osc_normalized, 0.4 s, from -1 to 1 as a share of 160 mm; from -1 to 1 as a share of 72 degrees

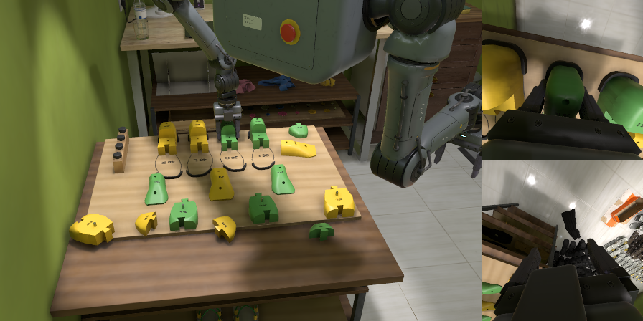R 425 -277 162, 0 0 -100, 0 -100 0, 94. L 259 466 43, -1 -1 -100, 77 -64 0, 58. Base. Camera -768 -568 892, 61 57 -55, 68 -73 -1

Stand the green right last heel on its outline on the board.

[0.000, 0.000, 0.000, 0.000, 0.000, 0.000, -1.00, 0.002, -0.001, -0.010, 0.001, 0.002, -0.001, -0.96, 0.000, 0.000, 0.000]
